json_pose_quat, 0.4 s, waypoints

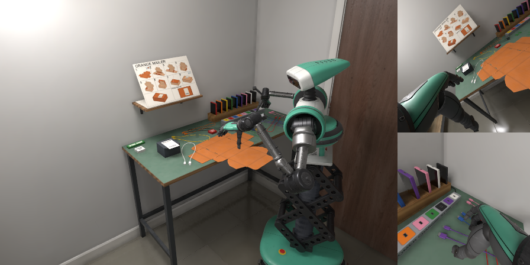R 418 -596 961, 39 -12 -91, -29 -96 0, 48, tips 16 4 123, 15 89 124, 6 44 74, -10 40 67, -21 39 60. L 370 342 1126, 24 -13 -96, -84 46 -27, 96, tips 15 12 123, 21 -106 124, 4 -106 125, -13 -107 122, -28 -104 102. Base. Camera -9 1572 1763, 37 -83 -42, -92 -39 -4
{"right": {"position": [0.418, -0.596, 0.961], "rotation": [0.031, 0.968, -0.141, 0.206], "gripper": 0.048, "thumb": [0.016, 0.004, 0.123], "index": [0.015, 0.089, 0.124], "middle": [0.006, 0.044, 0.074], "ring": [-0.010, 0.040, 0.067], "little": [-0.021, 0.039, 0.060]}, "left": {"position": [0.370, 0.342, 1.126], "rotation": [0.069, -0.505, 0.852, -0.118], "gripper": 0.096, "thumb": [0.015, 0.012, 0.123], "index": [0.021, -0.106, 0.124], "middle": [0.004, -0.106, 0.125], "ring": [-0.013, -0.107, 0.122], "little": [-0.028, -0.104, 0.102]}, "base": [0.000, 0.000, 0.000]}

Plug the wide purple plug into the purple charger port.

{"right": {"position": [0.436, -0.605, 0.876], "ring": [-0.010, 0.041, 0.066]}}
